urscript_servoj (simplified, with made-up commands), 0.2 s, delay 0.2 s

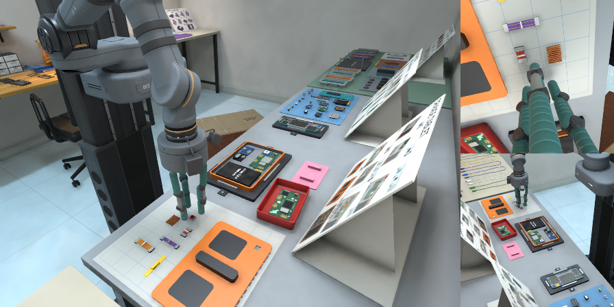R joints 88 -83 54 102 -7 28 48, 443 -188 36, 0 0 -100, -86 -51 0, 33. Torso joints 863. Base. Camera 800 -539 488, -48 71 -52, 83 55 -2
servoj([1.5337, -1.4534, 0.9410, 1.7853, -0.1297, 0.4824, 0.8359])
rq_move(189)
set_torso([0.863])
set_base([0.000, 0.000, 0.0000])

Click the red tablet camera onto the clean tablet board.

servoj([1.5264, -1.4402, 0.9805, 1.7694, -0.1038, 0.4593, 0.7877])
rq_move(229)
